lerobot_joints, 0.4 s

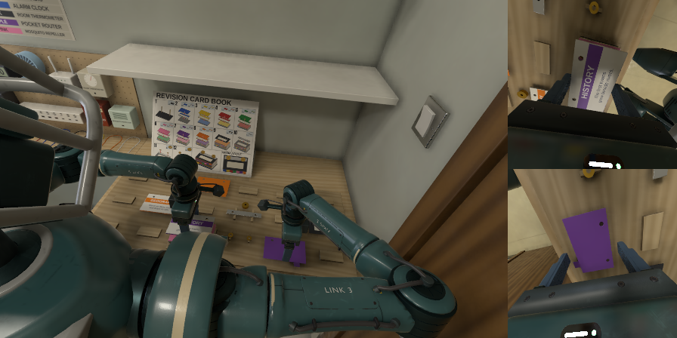R joints 77 88 -89 122 -97 80 -53, 335 -385 52, 0 0 -100, 100 -3 0, 88. L joints 80 -2 -85 95 -100 96 5, 342 -100 88, 0 0 -100, -100 2 0, 75. Torso joints 346. Base. Camera -96 -286 700, 76 3 -65, 9 -99 6
{"right_j1.pos": 76.8, "right_j2.pos": 87.6, "right_j3.pos": -88.7, "right_j4.pos": 122.0, "right_j5.pos": -96.7, "right_j6.pos": 80.4, "right_j7.pos": -53.2, "right_grip.pos": 80, "left_j1.pos": 79.6, "left_j2.pos": -1.9, "left_j3.pos": -84.9, "left_j4.pos": 95.4, "left_j5.pos": -100.0, "left_j6.pos": 96.5, "left_j7.pos": 5.4, "left_grip.pos": 68, "t1.pos": 345.9, "forward.pos": 0.0, "left.pos": 0.0, "turn_left.pos": 0.0}

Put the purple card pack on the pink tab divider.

{"right_j1.pos": 76.8, "right_j2.pos": 87.6, "right_j3.pos": -88.7, "right_j4.pos": 122.0, "right_j5.pos": -96.7, "right_j6.pos": 80.4, "right_j7.pos": -53.2, "right_grip.pos": 80, "left_j1.pos": 78.9, "left_j2.pos": -1.7, "left_j3.pos": -85.7, "left_j4.pos": 95.4, "left_j5.pos": -100.8, "left_j6.pos": 95.7, "left_j7.pos": 5.2, "left_grip.pos": 63, "t1.pos": 345.9, "forward.pos": -0.2, "left.pos": -0.2, "turn_left.pos": 0.0}
